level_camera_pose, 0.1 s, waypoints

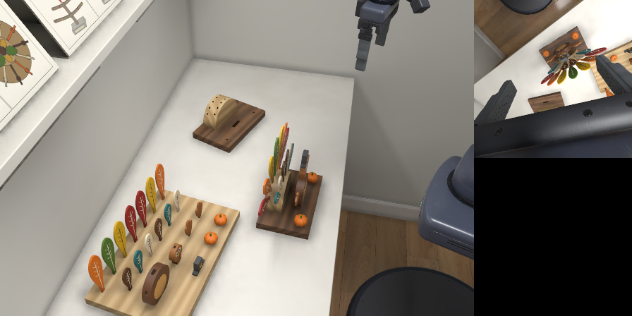R 287 548 931, 0 100 0, -52 0 -85, 110. Base. Camera 1096, 0 68 74, 100 0 0
R572637483500600500448500415110 B500500500

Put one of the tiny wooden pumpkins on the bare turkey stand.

B518489533
